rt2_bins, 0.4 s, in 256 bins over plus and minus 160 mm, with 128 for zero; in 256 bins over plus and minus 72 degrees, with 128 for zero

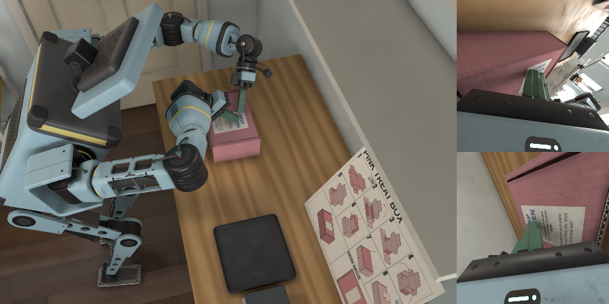R 570 2 99, 72 4 -69, -69 -5 -72, 0. L 594 37 101, -26 -71 -65, 12 -70 71, 0. Base. Camera 447 -999 1271, 6 59 -80, 99 -13 -3

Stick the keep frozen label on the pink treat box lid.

0 114 127 130 128 128 128 255 128 128 128 128 128 128 255 128 128 128
